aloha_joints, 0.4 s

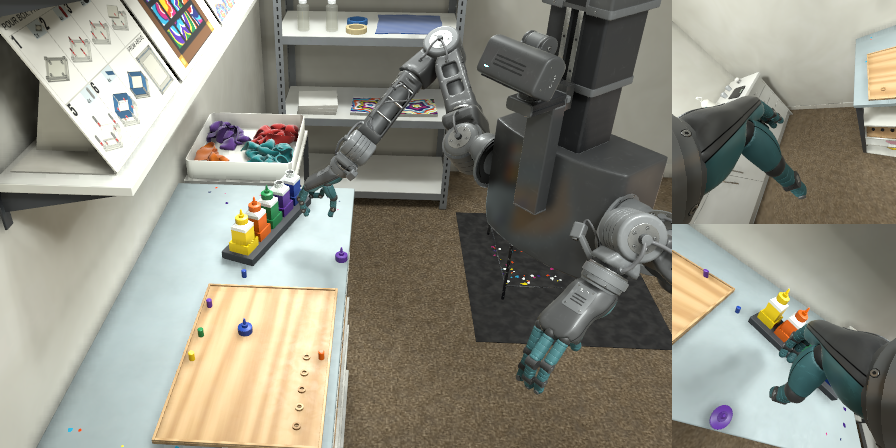R joints 48 134 -78 140 47 -42 86, 270 -558 128, 0 0 -100, 69 -72 0, 50, tips 15 14 124, 24 79 125, 6 79 126, -10 40 66. L joints 83 79 -48 123 82 -93 41, 451 339 378, 1 0 -100, -100 0 -1, 96, tips 15 12 123, 21 -106 124, 4 -106 125, -13 -107 122. Torso joints 505. Base. Camera 1149 761 1103, -49 -69 -54, -81 58 0
[1.448, 1.372, -0.832, 2.147, 1.439, -1.623, 0.719, 1.00, 0.015, 0.012, 0.123, 0.021, -0.106, 0.124, 0.004, -0.106, 0.125, -0.013, -0.107, 0.122, 0.830, 2.338, -1.362, 2.443, 0.821, -0.732, 1.502, 0.52, 0.015, 0.014, 0.124, 0.024, 0.079, 0.125, 0.006, 0.079, 0.126, -0.010, 0.040, 0.066, 0.505, 0.000, 0.000, 0.000]

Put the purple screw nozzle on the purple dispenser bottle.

[1.449, 1.371, -0.832, 2.146, 1.439, -1.625, 0.718, 1.00, 0.015, 0.012, 0.123, 0.021, -0.106, 0.124, 0.004, -0.106, 0.125, -0.013, -0.107, 0.122, 0.829, 2.375, -1.481, 2.491, 0.681, -0.512, 1.342, 0.52, 0.014, 0.014, 0.124, 0.024, 0.080, 0.125, 0.006, 0.080, 0.125, -0.010, 0.041, 0.065, 0.504, 0.000, 0.000, 0.000]
